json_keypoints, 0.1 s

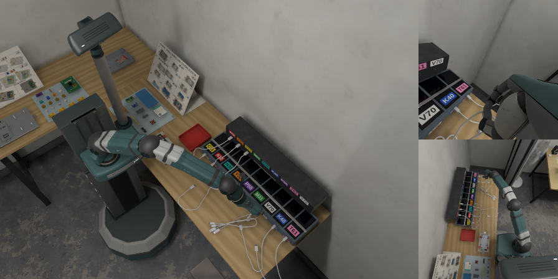R 746 375 245, -3 26 -97, 99 14 0, 0, tips 17 39 107, 20 48 107, 7 45 63. Base. Camera 1123 -144 1703, -46 34 -82, 63 78 -3
{"arm": {"points": [750.2, 344.7, 360.6, 736.3, 374.0, 244.6, 756.1, 376.7, 244.7], "thumb": [17.2, 39.0, 106.7], "index": [20.5, 48.5, 107.2], "middle": [6.8, 44.7, 62.6]}, "base": [0.0, 0.0, 0.000]}

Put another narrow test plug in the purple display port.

{"arm": {"points": [753.4, 347.5, 399.4, 739.9, 377.0, 283.4, 759.7, 379.7, 283.5], "thumb": [17.7, 43.0, 104.7], "index": [20.1, 45.3, 105.0], "middle": [6.8, 44.7, 64.6]}}
